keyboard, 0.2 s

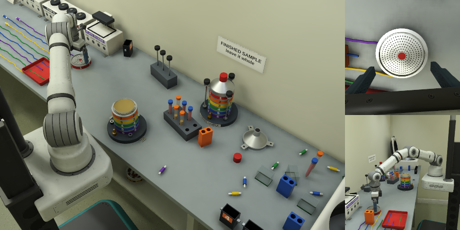R -499 1155 1514, -1 100 0, 90 1 -44, 110. Base. Camera 1203, 0 72 69, 100 0 0

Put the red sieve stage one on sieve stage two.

> d4 f18 w7
